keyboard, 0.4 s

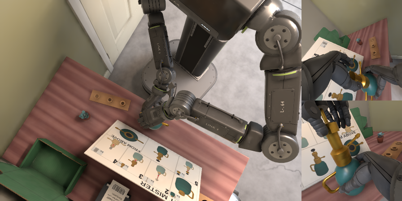R 15 1064 88, 24 54 -81, -96 0 -28, 68, tips 14 -3 105, 19 77 106, 5 78 106, -9 77 103, -24 76 92. L 4 942 96, 0 100 -1, 96 1 27, 59, tips 13 -3 105, 18 -75 105, 3 -75 105, -11 -75 103, -23 -77 91. Base. Camera 1106, 0 99 16, 100 0 0

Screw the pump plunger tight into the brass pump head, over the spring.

R> x15 L> d2 f1 s2 x1
